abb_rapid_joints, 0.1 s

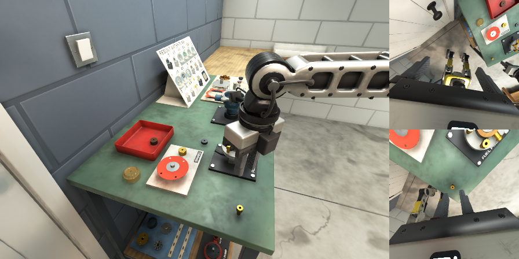R joints 117 70 -112 131 -81 87 53, 327 -259 152, 1 0 -100, 10 -99 0, 26. L joints 156 22 -124 77 -33 104 -137, 380 136 458, 0 0 -100, 0 -100 0, 110. Torso joints 431. Base. Head -25 36. Camera 119 -37 460, 73 -34 -59, -42 -91 0
T_ROB_R: MoveAbsJ [116.9,69.9,-111.7,130.7,-81.0,86.9,52.9], vmax, fine, tool0;
T_ROB_R: g_MoveTo 26.1;
T_ROB_L: MoveAbsJ [156.5,21.7,-124.2,77.1,-32.5,104.1,-136.5], vmax, fine, tool0;
T_ROB_L: g_MoveTo 110.0;
Set_torso [430.9];
Set_base [0.0,0.0,0.0];
Set_head [-25.0,36.0];

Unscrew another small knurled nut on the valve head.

T_ROB_R: MoveAbsJ [115.7,67.9,-110.9,123.6,-80.5,87.4,75.9], vmax, fine, tool0;
T_ROB_L: MoveAbsJ [156.5,21.8,-124.2,77.2,-32.5,104.1,-136.5], vmax, fine, tool0;
Set_base [-0.1,0.0,0.0];
